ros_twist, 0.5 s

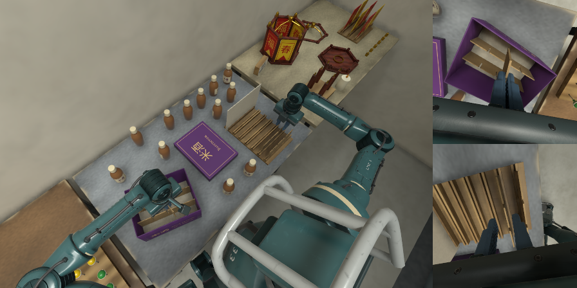R 423 -440 151, 0 0 -100, -98 -21 0, 25. L 355 145 235, 0 1 -100, -20 98 1, 2. Base. Camera 130 135 1008, 38 -29 -88, -54 -84 4

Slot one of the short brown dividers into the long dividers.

right_twist: {linear: {x: 0.000, y: 0.000, z: 0.000}, angular: {x: 0.00, y: 0.00, z: 0.00}}
right_gripper: {position: 0.025}
left_twist: {linear: {x: 0.002, y: 0.003, z: -0.088}, angular: {x: -0.01, y: 0.00, z: -0.16}}
left_gripper: {position: 0.000}
cmd_vel: {linear: {x: 0.000, y: 0.000}, angular: {z: 0.000}}
